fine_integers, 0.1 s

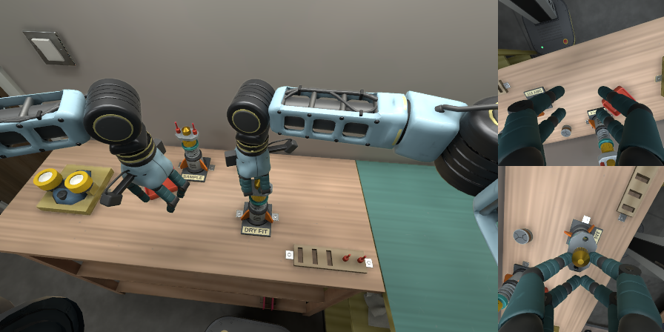R 422 54 1026, 0 0 -100, -92 -38 0, 19, tips 18 -18 131, 19 17 131, -19 6 127, -19 -7 127. L 346 232 1055, 0 0 -100, 23 97 0, 46, tips 19 31 131, 19 -31 131, -19 -31 131, -19 31 131. Base. Camera 128 15 1481, 60 9 -79, 15 -99 0
42155,5356,102595,26090,-17451,60,1862,1825,-1752,13084,1857,1730,13114,-1857,551,12712,-1857,-705,12742,34608,23236,105541,3667,31197,-31,4568,1872,3120,13080,1857,-3068,13052,-1857,-3080,13056,-1857,3086,13054,0,0,0

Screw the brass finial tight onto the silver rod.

43411,5357,102632,19010,-25024,-45,390,1846,-571,12689,1857,24,12432,-1857,43,12484,-1857,-241,12555,34610,23192,105563,3667,31199,-23,4557,1872,3124,13076,1857,-3081,13058,-1857,-3084,13062,-1857,3077,13061,-5,-7,0
